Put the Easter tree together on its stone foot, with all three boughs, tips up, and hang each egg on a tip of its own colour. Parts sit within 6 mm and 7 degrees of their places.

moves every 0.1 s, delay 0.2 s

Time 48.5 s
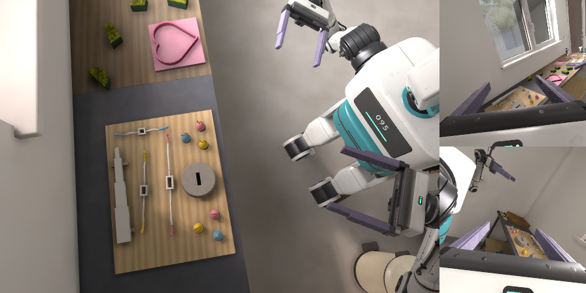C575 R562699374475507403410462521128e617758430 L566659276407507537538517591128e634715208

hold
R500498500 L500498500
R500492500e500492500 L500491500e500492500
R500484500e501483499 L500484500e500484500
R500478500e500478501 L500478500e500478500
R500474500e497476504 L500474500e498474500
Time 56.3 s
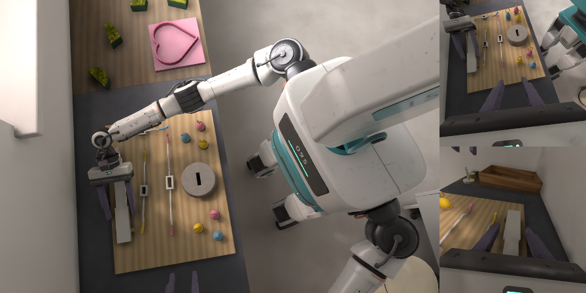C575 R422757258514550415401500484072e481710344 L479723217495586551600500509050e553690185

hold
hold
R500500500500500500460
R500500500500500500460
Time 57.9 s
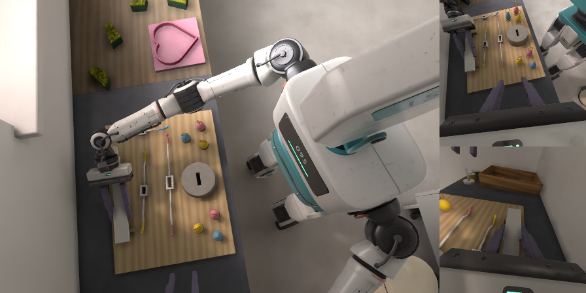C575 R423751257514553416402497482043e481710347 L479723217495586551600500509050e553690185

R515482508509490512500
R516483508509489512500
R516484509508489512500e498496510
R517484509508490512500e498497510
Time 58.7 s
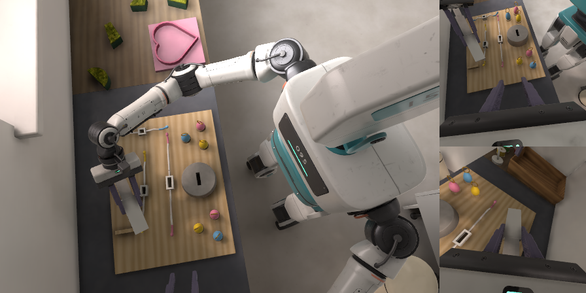C575 R437736265510578438418471450043e479706360 L479723217495586551600500509050e553690185

R522485511509490512500
R522487510509490512500
R522487511509490512500
R524489511509490512500
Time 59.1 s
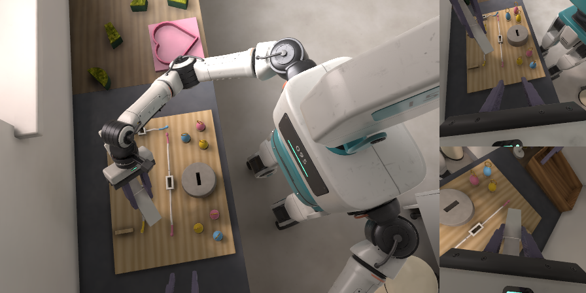C575 R447729270503587450434464434043e477702363 L479723217495586551600500509050e553690185

R524489511509490512500
R524490511509489512500
R523491511509489512500
R522493511509490512500
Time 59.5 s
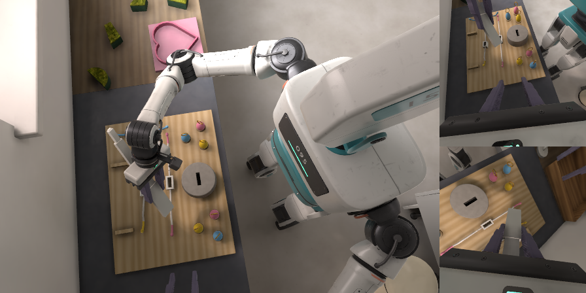C575 R458725275492592462453463420043e476698365 L479723217495586551600500509050e553690185

R521493510509490513500e495482500
R521495510509490512500e494474501
R521496511509490512500e494471501
R520498510509490512500e494469500
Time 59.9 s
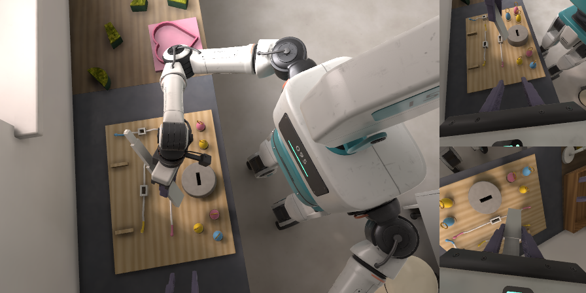C575 R467722279478594473473467409043e474690365 L479723217495586551600500509050e553690185

R519499510509490512500e495468497
R518500510509490512500e496470495
R517502510509490512500e498470491
R517504509509491512500e499468485
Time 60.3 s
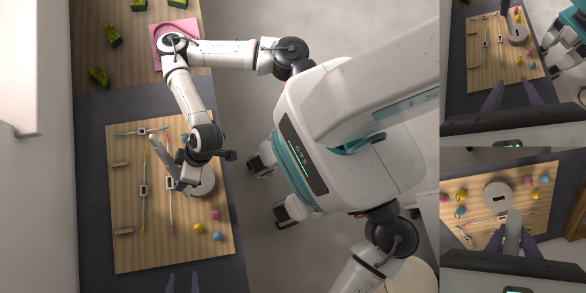C575 R476721284463591481493477403043e471677364 L479723217495586551600500509050e553690185

R516505509509491512500e500469482
R513508509508491511500e502474482
R511510507507492509500e502480482
R508512505505495506500e501487485
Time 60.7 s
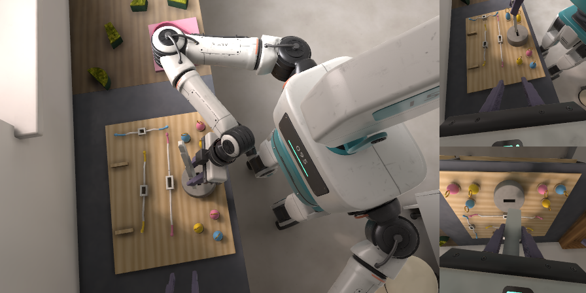C575 R482724288449585486510490401043e471663357 L479723217495586551600500509050e553690185

R504513503503497503500e502490489
R501509501e501494496
R501504500e501498498
R501501500500500500500
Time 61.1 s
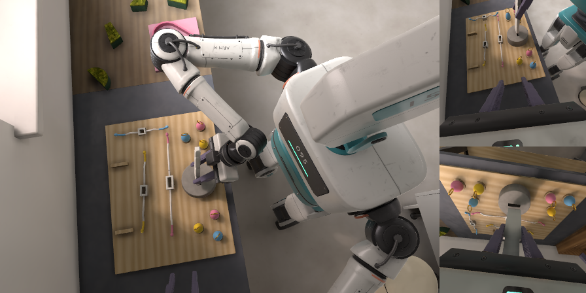C575 R485729290444582488516496401043e472659352 L479723217495586551600500509050e553690185

hold
hold
R501505501 L495506516500500500493
R502509501500500501500 L490512534
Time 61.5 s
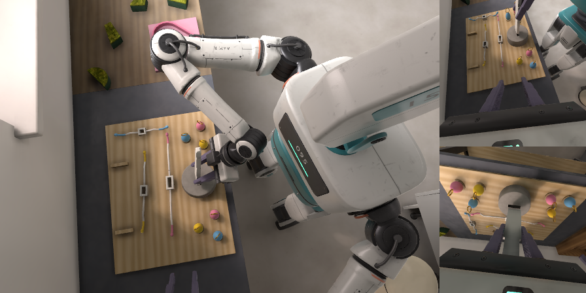C575 R485729290444582488516496401043e472659352 L479723217495586551600500509050e553690185

R502509501 L487515545
R501506500 L486516548
R501504502 L487517550
R501503502 L487516551
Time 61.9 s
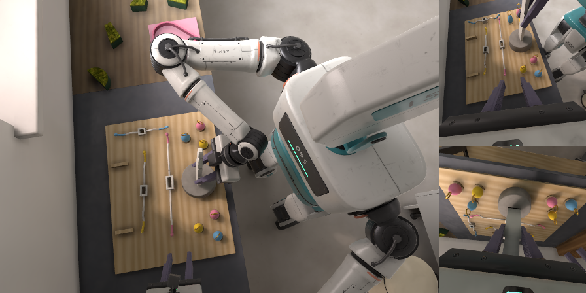C575 R485733290443581488516496401043e472661350 L473730235496586551600500509043e547694191

R499503500501499497500 L487516551
R497504499503499495500 L487517550
R496506498504500494500 L487518550
R497507497503500495500 L487518549
